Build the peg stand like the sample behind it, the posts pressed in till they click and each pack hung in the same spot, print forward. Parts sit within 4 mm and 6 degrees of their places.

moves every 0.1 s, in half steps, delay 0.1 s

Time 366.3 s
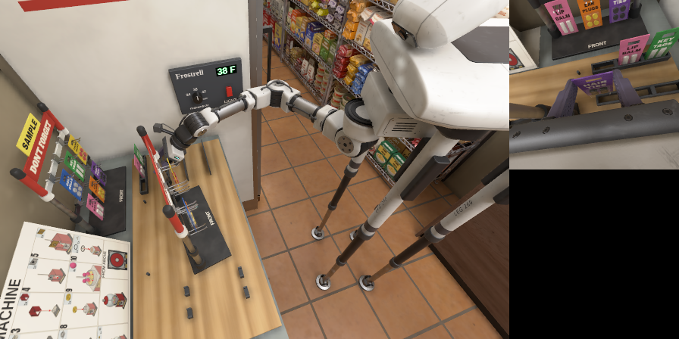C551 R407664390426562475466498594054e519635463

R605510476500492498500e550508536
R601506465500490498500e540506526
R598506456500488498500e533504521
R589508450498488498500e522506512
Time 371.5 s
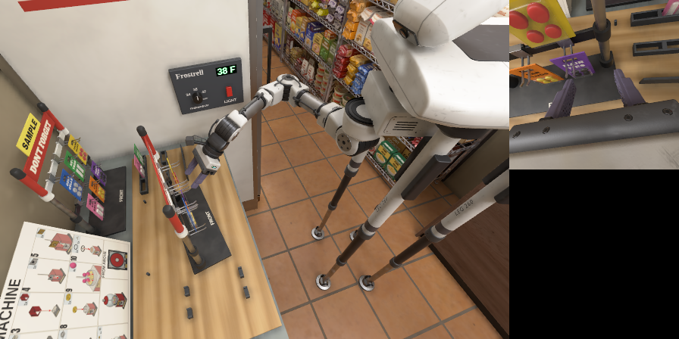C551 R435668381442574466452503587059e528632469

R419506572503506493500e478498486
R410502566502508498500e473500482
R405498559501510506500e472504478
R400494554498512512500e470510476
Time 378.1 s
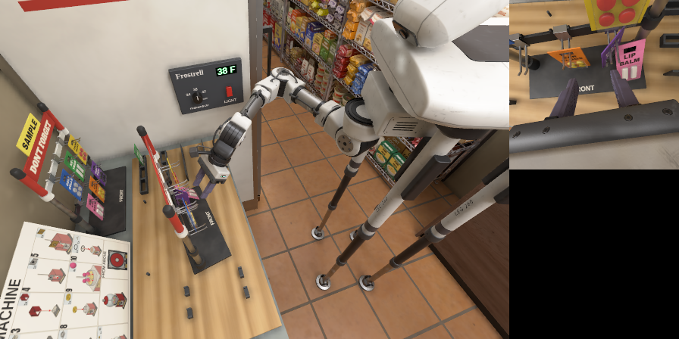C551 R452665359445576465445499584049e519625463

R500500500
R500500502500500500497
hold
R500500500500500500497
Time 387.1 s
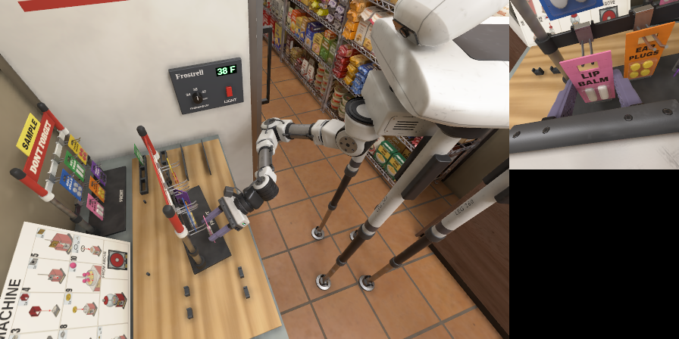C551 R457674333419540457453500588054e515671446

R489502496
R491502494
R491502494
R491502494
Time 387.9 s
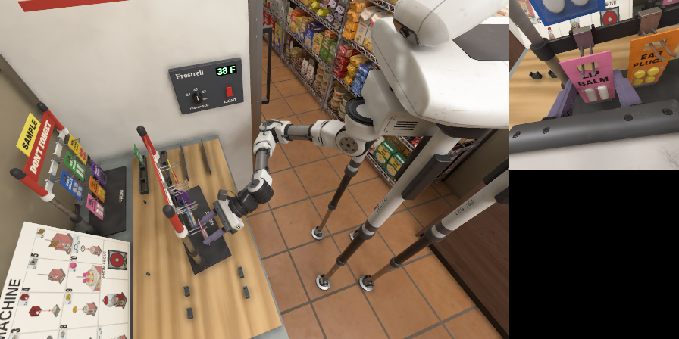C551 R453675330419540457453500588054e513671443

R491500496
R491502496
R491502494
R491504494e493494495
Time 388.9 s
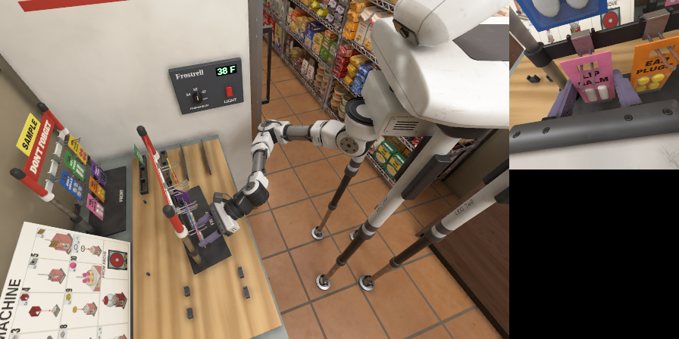C551 R450676329419540457453500588054e511670442

hold
hold
hold
hold
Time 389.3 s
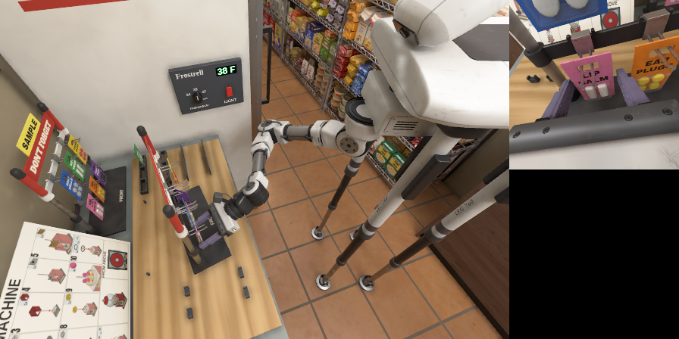C551 R450676329419540457453500588066e511670442

hold
hold
R518492510
R537486521500500500497
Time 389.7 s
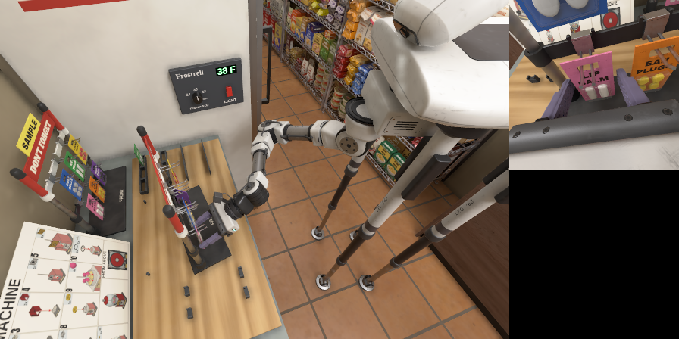C551 R450676329419540457453500588066e511670442

R546482536504498499500
R546480548509496496500e523470549
R533480561514490491500e528446565
R518482573519486487500e534424574
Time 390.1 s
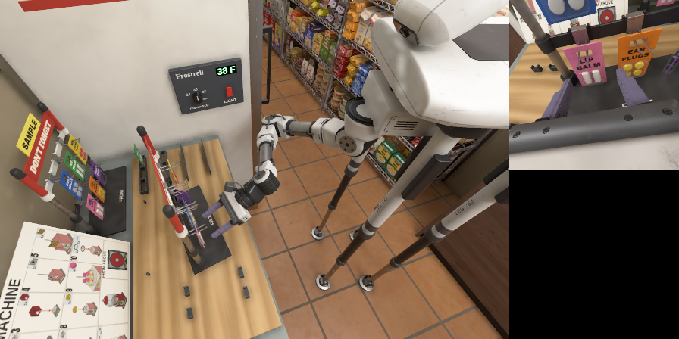C551 R460672337421543456451497587063e516667449

R507484581523482486500e542410577
R502484584523480486500e552406575
R492486584521478488500e560410569
R483490578516474489500e561418555
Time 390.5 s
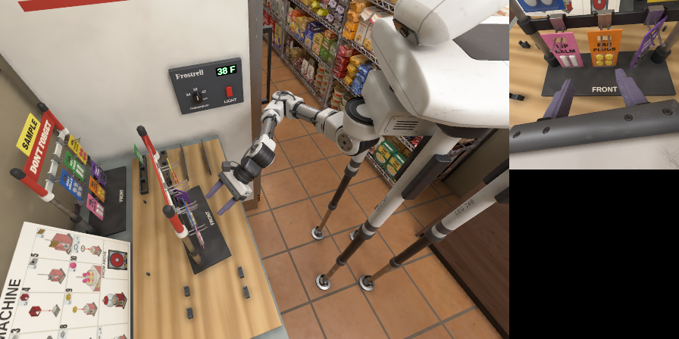C551 R461668357433559454437488576063e528645469

R471496566508472491500e552434539
R461498552501472494500
R452502537495474495500
R448504526490474498500
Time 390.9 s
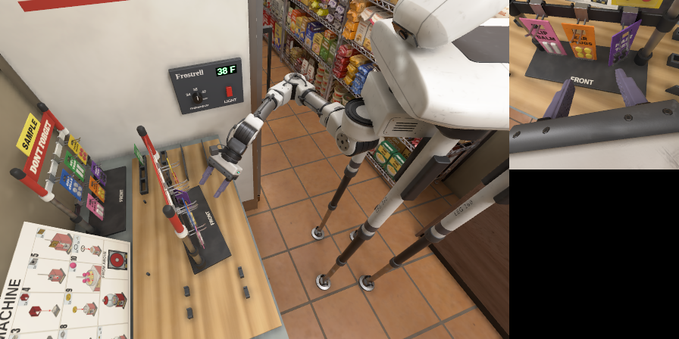C551 R454668367445564446423488563063e536636474

R448510514486476499500
R448512506484480499500e484548487
R449512500484482501500e478554479
R454512497485482501500
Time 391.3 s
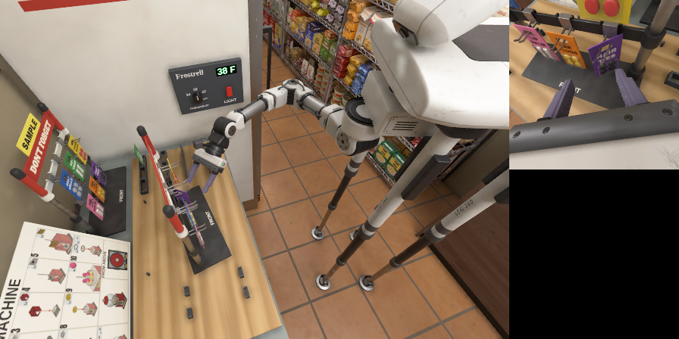C551 R443670370456558431414496551063e535642473

R460512496485484501500
R468508496487488502500
R484504499
hold
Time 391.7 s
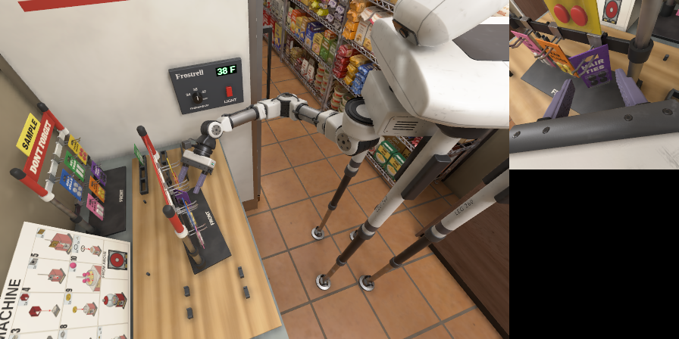C551 R435672370464550421409500541063e530654467

R500498500
hold
R498502498
R493510484
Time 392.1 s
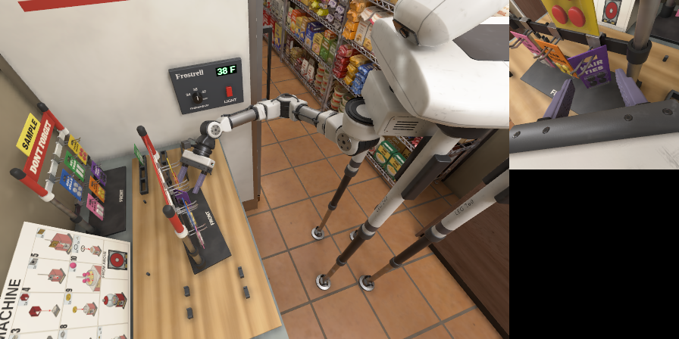C551 R435672370464550421409499542063e530655467

R487518471
R486520469e477498483
R487516475
R490512480
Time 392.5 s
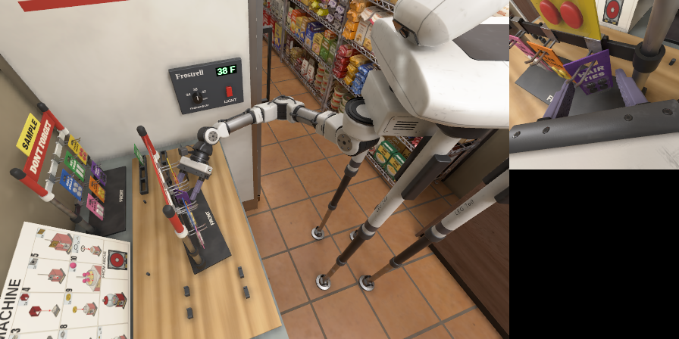C551 R432675364464550421409499542063e525655464

R493510484
R496506491
hold
hold
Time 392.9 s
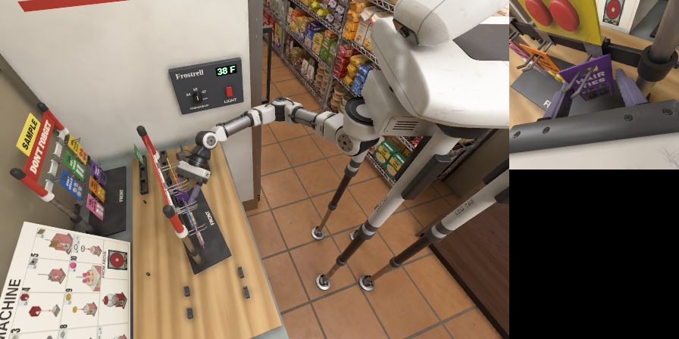C551 R431677362464550421409499542063e524656462

R500500500500500500497
hold
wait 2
R500500500500500500497
hold
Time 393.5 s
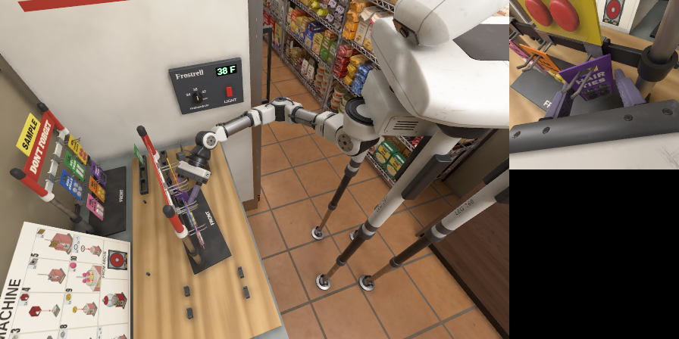C551 R431677362464550421409499542057e524656462

R500500500500500500497
hold
R500500500500500500497
hold
hold
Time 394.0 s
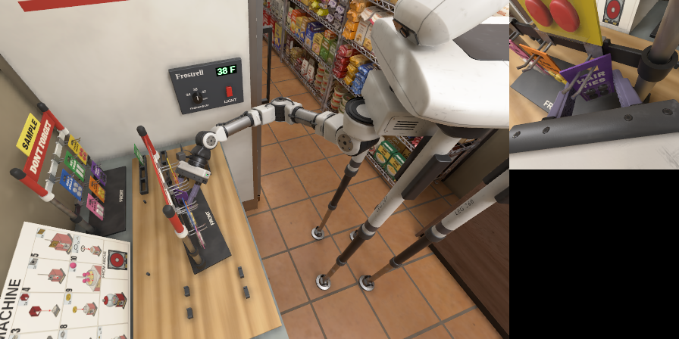C551 R431677362464550421409499542054e524656462

hold
R500500502500506500500
R500500502500512500500
R500500502500516500500
R500498502500518500500
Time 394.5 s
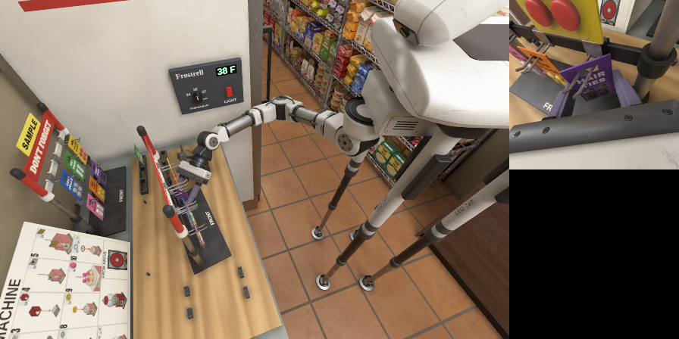C551 R431677362459550424412499547054e524654463

R500498502500520498500
R500498502500522498500e504460513
R500500502500524500500
R502498500500524500500
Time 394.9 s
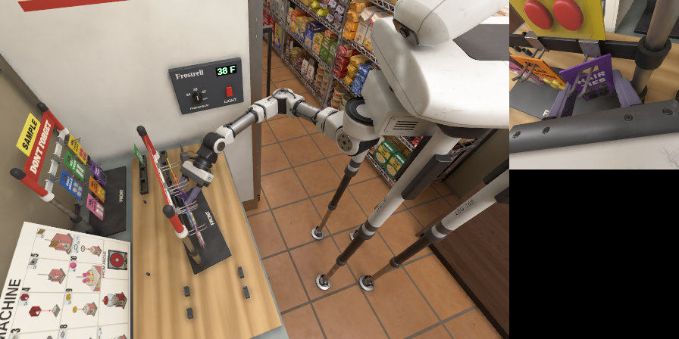C551 R431676362446550432422500562054e525646466

R502498500500524500500
R500500502500524500500
R500500502500524500500
R500500502500524500500e500538490
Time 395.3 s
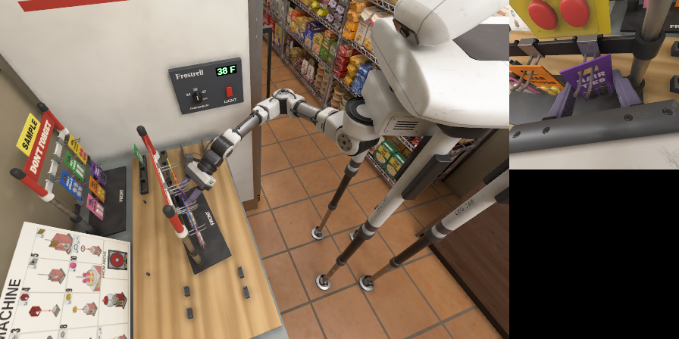C551 R431676363436550442432500574054e526648466

R500500502500524500500
R500500502500524500500
R500500502500526500500
R500500502500524500500
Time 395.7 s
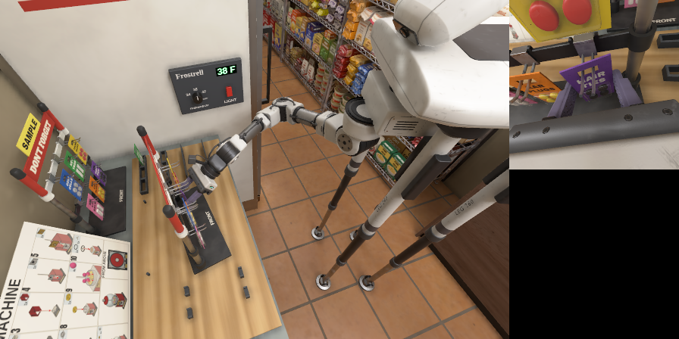C551 R431676363426550456449500586054e526659463

R500500502500522500500
R502500502500518500500
R502500502500516500500
R500500500500514500500e490506488
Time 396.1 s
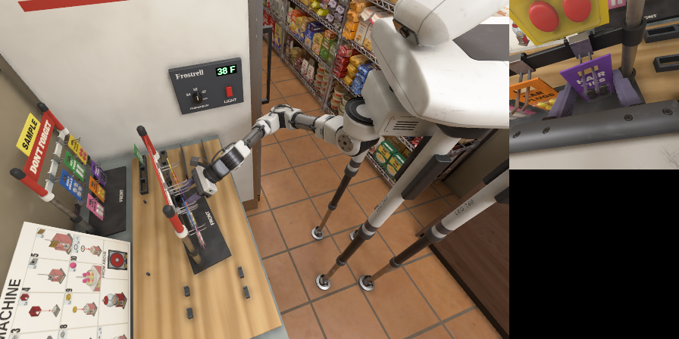C551 R431676364420550467462500592054e524664459

R500500500500514500500
R500500502500512500500
hold
R500500500500502500500
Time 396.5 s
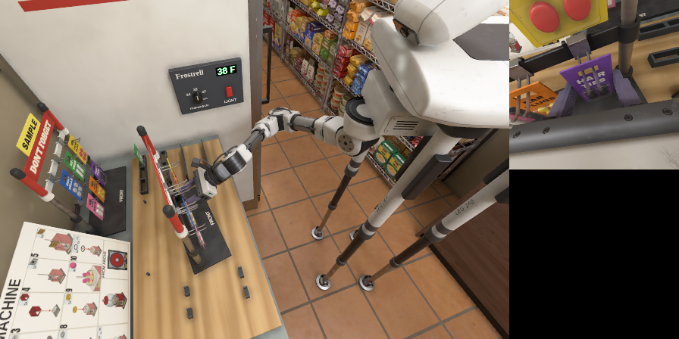C551 R431676364418550473469501595054e522665457

hold
hold
R500500500500500500511
hold
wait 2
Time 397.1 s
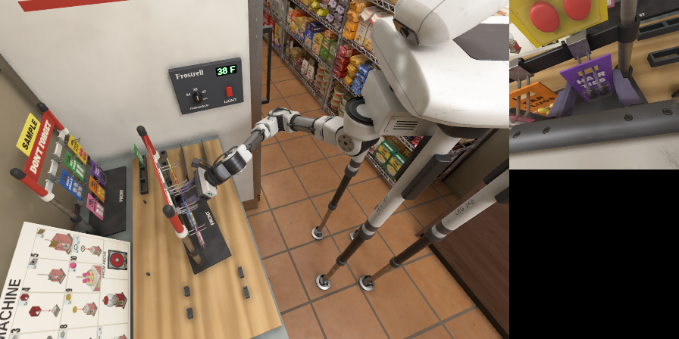C551 R431676364418550473470500595054e522665457

hold
hold
hold
hold
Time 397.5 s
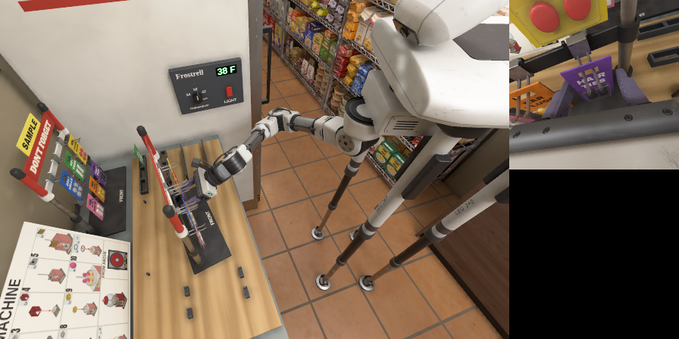C551 R431676364418550473470500595065e522665457

hold
hold
R519494508
R537488519500500498497
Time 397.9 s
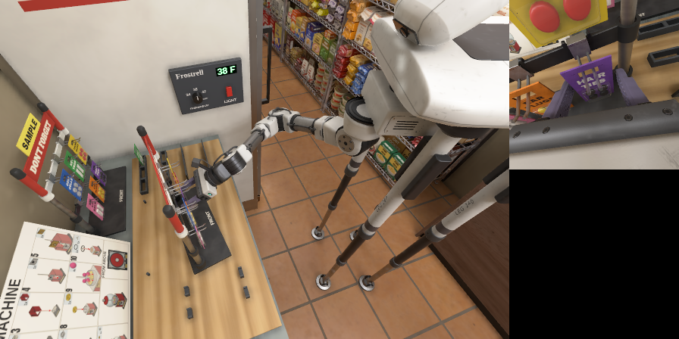C551 R431676364418550473470500595065e522665457

R543486531501502496500
R535486541503506494500e523480527
R508490551506512489500
R484494562509518483500
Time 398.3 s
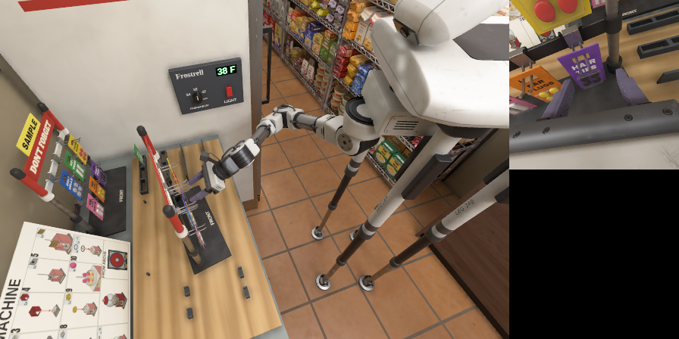C551 R439673370418552476472500596065e528664462

R463498574512520480500
R449496586514520480500e483450505
R440496588512518482500e485452505
R435494583507512485500e487460502
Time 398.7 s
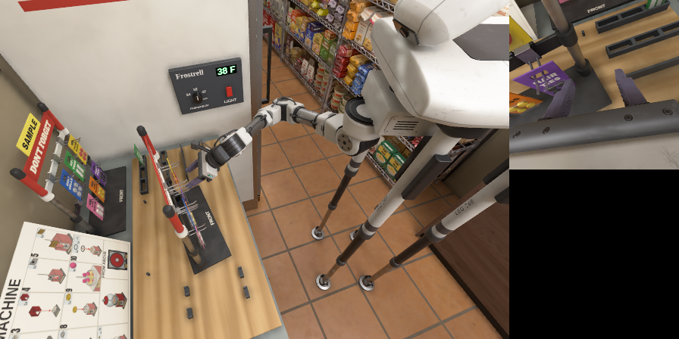C551 R430672388425565493486494599062e525652464

R430492578504506491497e492474500
R425490573503500494500e490476498
R421492568500496498500e487484493
R418490563498492502500e487492491
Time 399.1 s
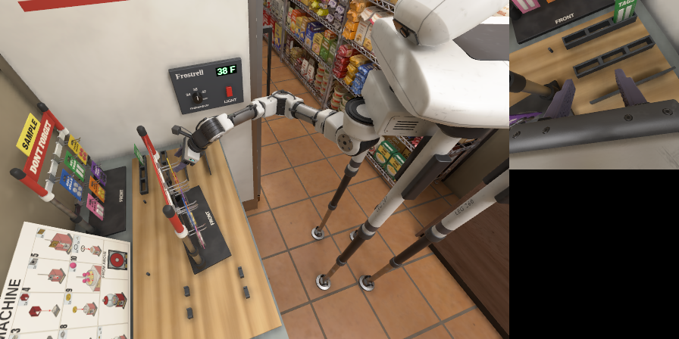C551 R417671403429570498489492599062e523648464

R416490557495486503500e486494489
R412490552493482507500e481496484
R411490550490482508500
R414492546490482508500
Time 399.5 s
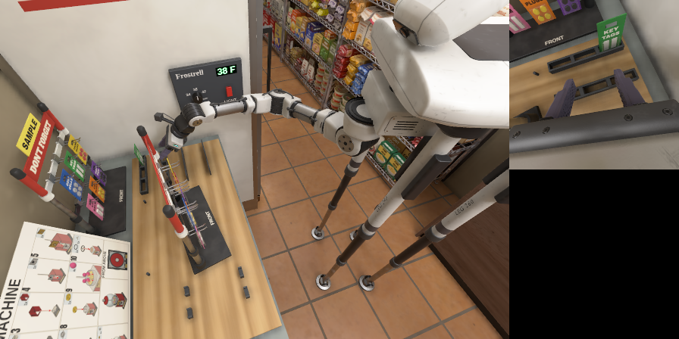C551 R396668417428569487478496598059e518646460

R420502533492484509500
R427516518495488507500
R442524505
R458526496500498502500
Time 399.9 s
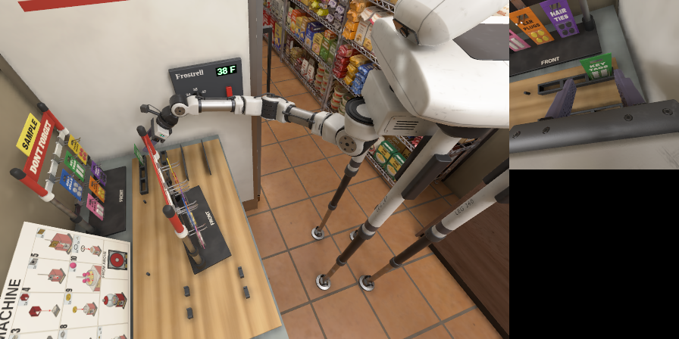C551 R379670423428564476468500595059e509647450

R479518494
hold
hold
hold
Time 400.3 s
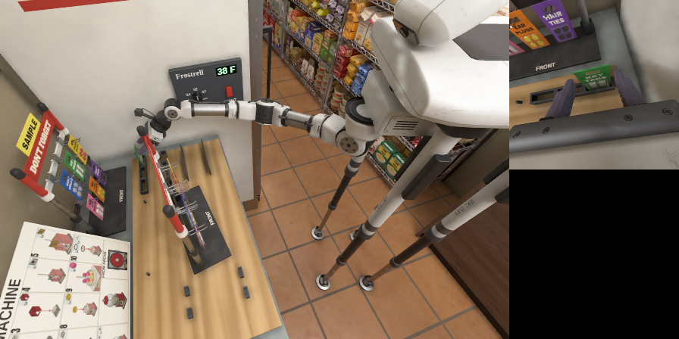C551 R375672422427564475468500595059e507648447

R487512493
R476522489500498502500
R476524489
R483516495
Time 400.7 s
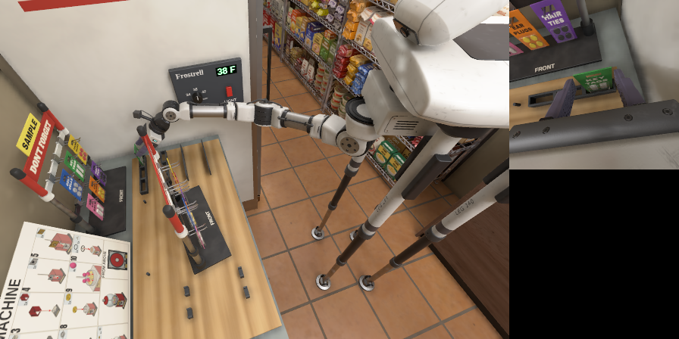C551 R372675421427563474467500594059e504648443

R491508496
hold
hold
R502500502500500500497
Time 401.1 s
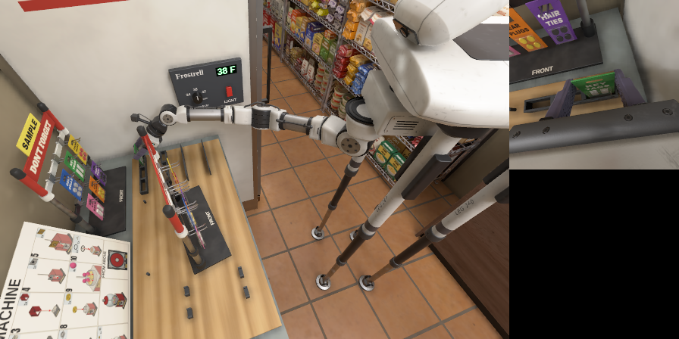C551 R370677420427563474467500594059e503648441

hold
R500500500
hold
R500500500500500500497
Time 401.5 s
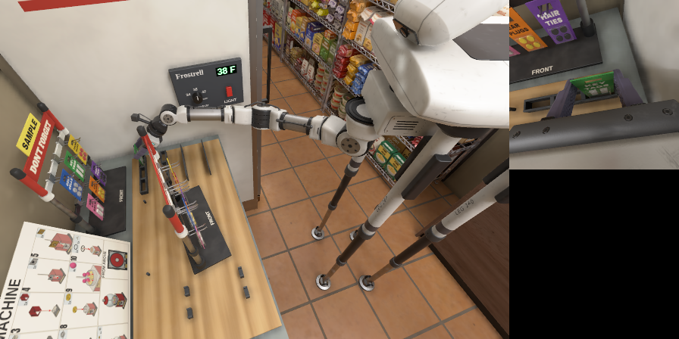C551 R370677420427563474467500594056e503649441

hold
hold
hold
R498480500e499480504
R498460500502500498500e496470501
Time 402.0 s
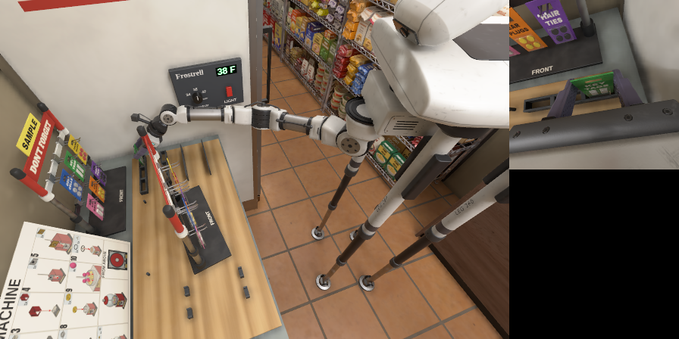C551 R370677420427563474467500594055e503647442

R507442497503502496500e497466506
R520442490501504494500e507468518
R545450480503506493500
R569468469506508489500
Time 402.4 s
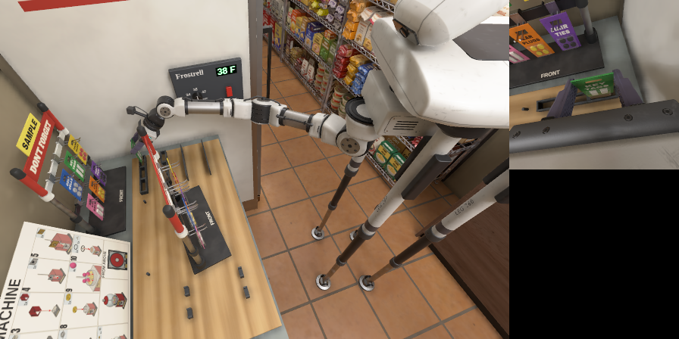C551 R372666419428565476468500595055e503642443

R587476462507510487500
R596478458507510485500e534478545
R597476452507508485500e533470539
R598476448507508487500e525468529
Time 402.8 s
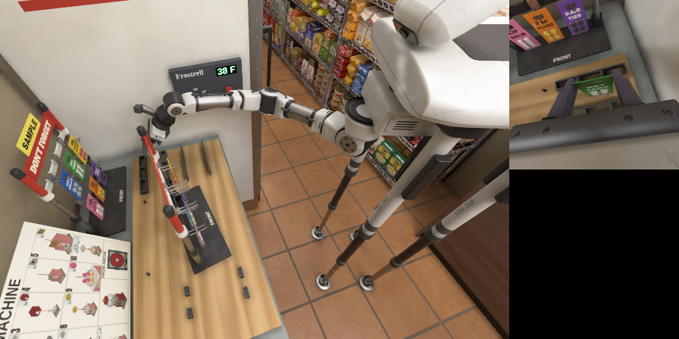C551 R390660412433572485475497597055e511638454

R594474445504504491500e519474526
R593476443503500493500e519480520
R590472438e515482515
R586470433500496498500e514482513
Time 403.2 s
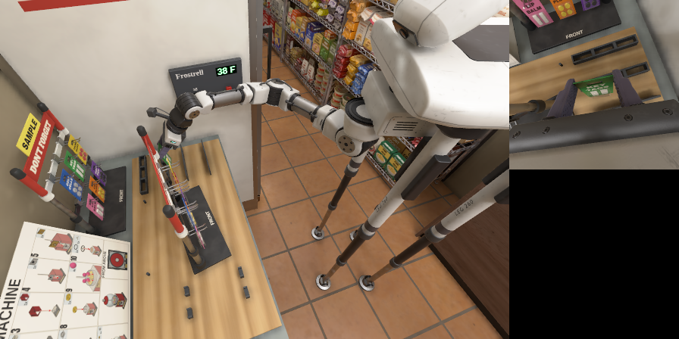C551 R410655400437577490478495597055e516632460

R585468431498492500500e512482511
R581468428495490503500
R578466424495486507500
R577464421492484509500
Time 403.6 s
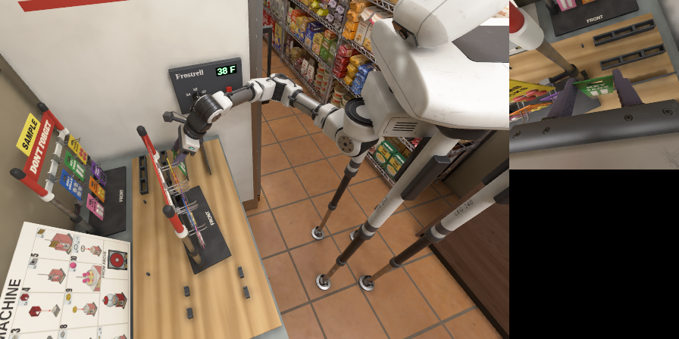C551 R428649386437576487474495597055e519629462

R575464419492482509500e500492500
R573464419492482511500
R573464420492482511500
R566466425492482511500
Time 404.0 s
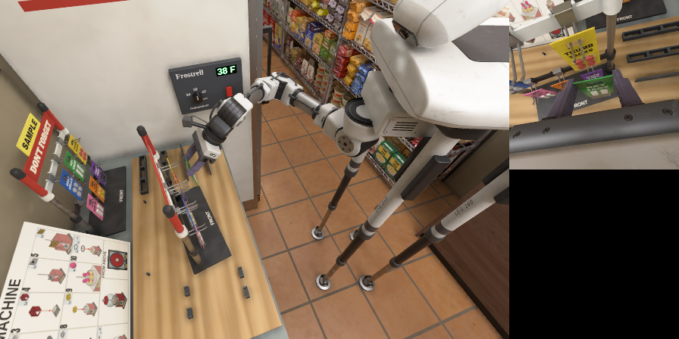C551 R447640367433570474462498592055e518628462

R542474433494486509500
R515482442495490507500e476488475
R488490457497494504500
R471498470
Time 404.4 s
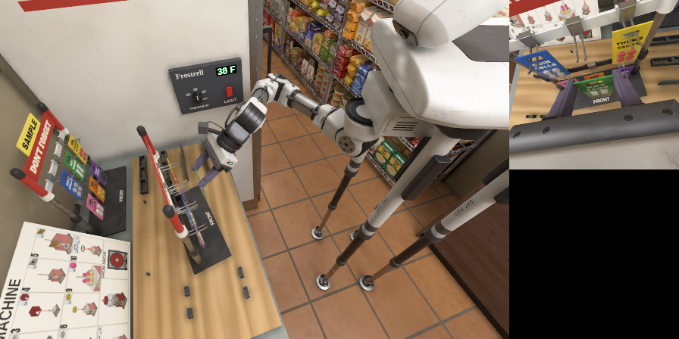C551 R454635355432565465454499589055e515627458

R477502483500498500500
hold
hold
hold
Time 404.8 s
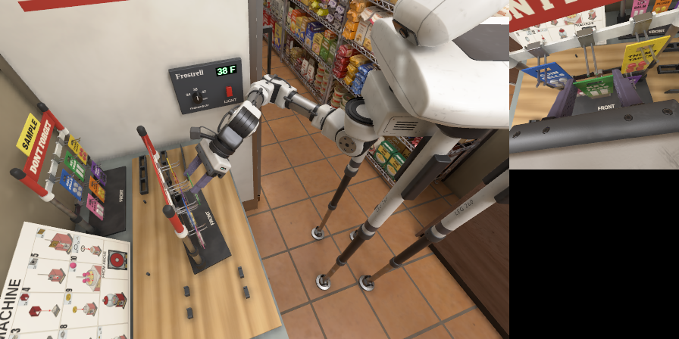C551 R450635351432564464453499588055e511626455

R498500500
R494500497
R493502497
R491502496
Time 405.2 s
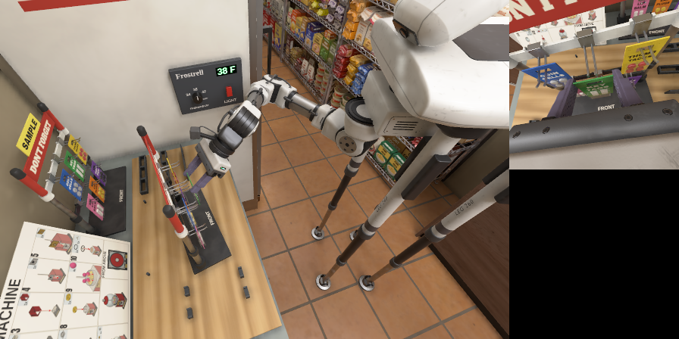C551 R449635350432564464453499588055e511626454

R491502494
R491502494
R500500500
hold
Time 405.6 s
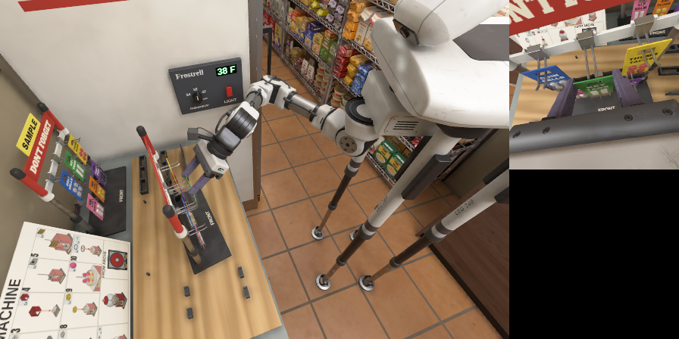C551 R448635350432564464453499588055e510626454

hold
hold
hold
hold
R507500505498500498500
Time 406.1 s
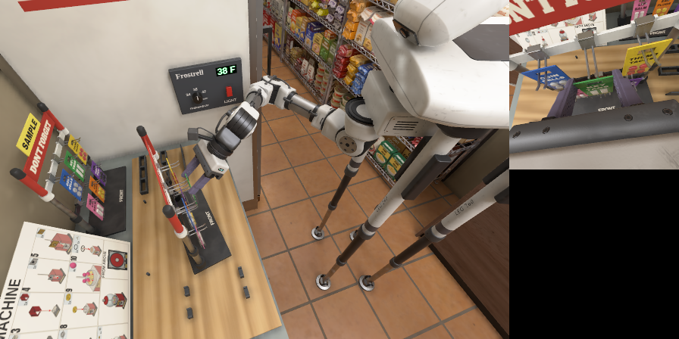C551 R448635350432564464452499588055e511626454

R513498509
R509498508
hold
hold
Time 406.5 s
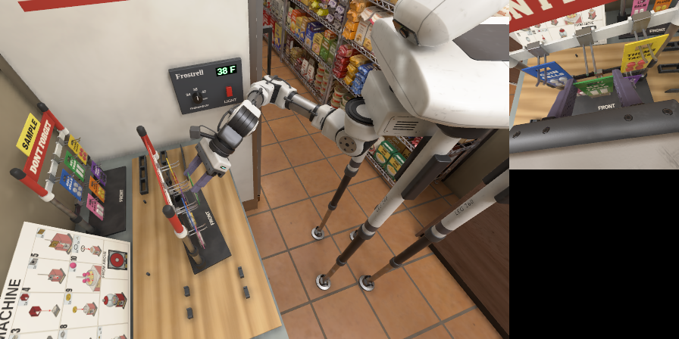C551 R450635351433565464453500588055e512627455

hold
R500490498503502496500
R502480498505504495500
R502484498503504496500
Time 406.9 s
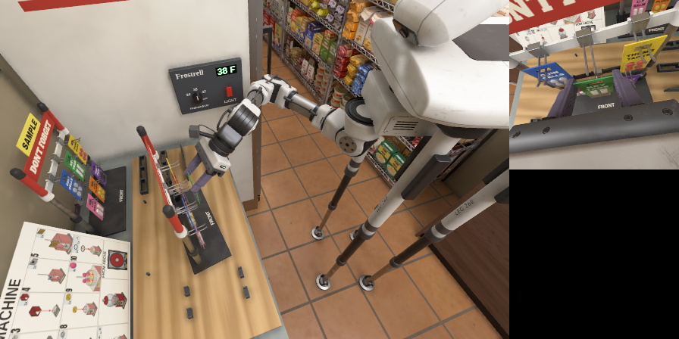C551 R450633351434567466454499589055e511624454

hold
hold
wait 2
R496500497
R491500496
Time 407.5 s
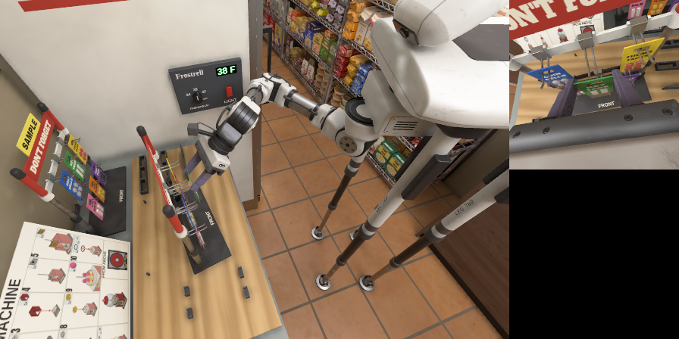C551 R450632351434567467455499589055e510623453

R489500494
R491500494
R491502494
R491502496
